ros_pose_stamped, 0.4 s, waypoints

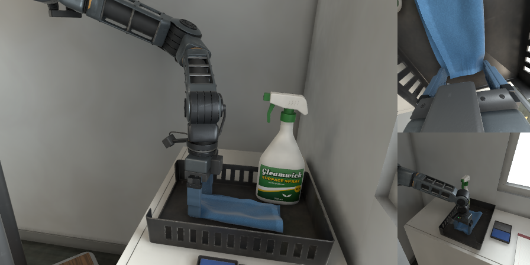R 501 -475 23, -3 -3 -100, -79 -61 4, 88. Camera 167 -933 410, 54 76 -36, 82 -57 2
pose: {position: {x: 0.5013, y: -0.4754, z: 0.0225}, orientation: {x: 0.898, y: -0.440, z: -0.005, w: 0.022}}
gripper: {position: 0.0880}

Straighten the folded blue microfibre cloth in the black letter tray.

pose: {position: {x: 0.5030, y: -0.4742, z: 0.0258}, orientation: {x: 0.896, y: -0.439, z: -0.023, w: 0.056}}
